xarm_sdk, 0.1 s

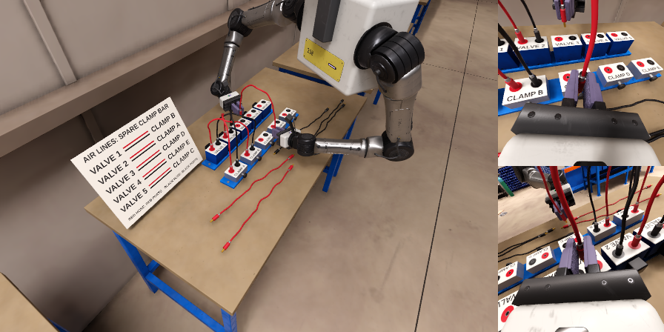R 271 -281 142, -15 98 -13, 99 15 -4, 12. L 176 -98 114, 23 -95 -23, -97 -21 -9, 12. Base. Camera 716 713 885, -31 -63 -71, -90 44 1
right.set_servo_cartesian([271.2, -280.8, 141.7, -162.3, -82.2, 80.9])
right.set_gripper_position(112)
left.set_servo_cartesian([176.4, -98.4, 114.1, -159.1, -75.6, -98.0])
left.set_gripper_position(111)
base.move(0.0, 0.0, 0.0)

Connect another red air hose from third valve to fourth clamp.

right.set_servo_cartesian([283.7, -281.8, 139.8, -171.4, -85.0, 97.7])
right.set_gripper_position(4)
left.set_servo_cartesian([148.7, -145.5, 118.3, -156.8, -80.1, -96.3])
left.set_gripper_position(0)
base.move(-0.1, -0.1, 0.0)
